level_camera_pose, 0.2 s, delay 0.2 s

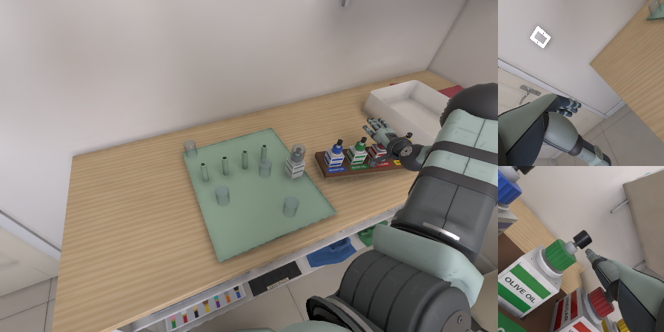R 421 540 581, 3 88 47, 0 -47 88, 24, tips 46 87 62, 23 120 82, 4 127 89, -15 122 81. L -492 399 87, 0 100 0, 54 0 -84, 81, tips 13 10 103, 18 -89 104, 3 -89 105, -11 -90 102. Base. Head -33 48. Camera 600, 0 75 67, 100 0 0
R605635395503588547500453588024t500500500i500500500m500500500r500500500 L377600272500600500554500416081t500500500i500500500m500500500r500500500 B500500500 E500500

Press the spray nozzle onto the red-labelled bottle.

R606639394501588547501453588024t501500499m500502496r500501500 L377599272500600500554500416081
